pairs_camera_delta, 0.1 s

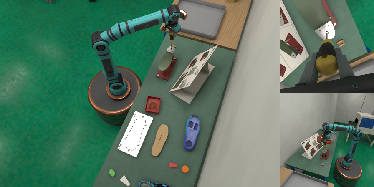R 245 -443 1591, 10 41 91, -75 -57 34, 31. Base. Camera 1588, -9 -43 -90

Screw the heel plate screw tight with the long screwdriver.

position x=-1 y=+2 z=+3 rotation rx=+3.0 ry=+14.0 rz=+29.7 grip=-10 | base forward=+0 left=+0 turn_left=+0.0
